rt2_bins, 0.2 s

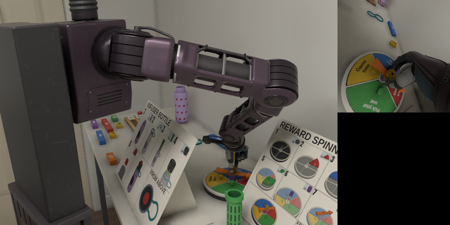R 456 -113 72, 1 0 -100, 87 50 1, 30, tips 12 18 105, 20 61 105, 5 60 105, -9 34 55, -18 33 50. Base. Camera -327 -753 596, 60 74 -31, 76 -65 -5

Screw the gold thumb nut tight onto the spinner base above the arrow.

0 128 128 128 128 128 128 189 128 132 128 128 124 128 128 124 128 128 128 128 128 128 128 128 128 128
